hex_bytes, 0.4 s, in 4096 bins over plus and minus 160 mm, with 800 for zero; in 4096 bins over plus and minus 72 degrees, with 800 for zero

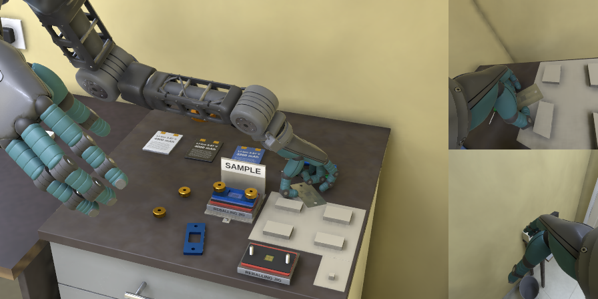R -111 305 485, 68 72 11, 25 -10 -96, 96, tips 15 -12 123, 21 106 124, 4 106 125, -13 107 122. L 165 746 1020, 4 99 -13, -94 0 -33, 30, tips 16 -16 107, 16 -78 108, 6 -43 75, -10 -40 66. Base. Camera 1547, 0 53 85, 100 1 0

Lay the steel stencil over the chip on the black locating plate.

800800800800800800000800800800800800800800800800800800800800800800800800800CBF8097C57FB80484A801800800800800800800800800800
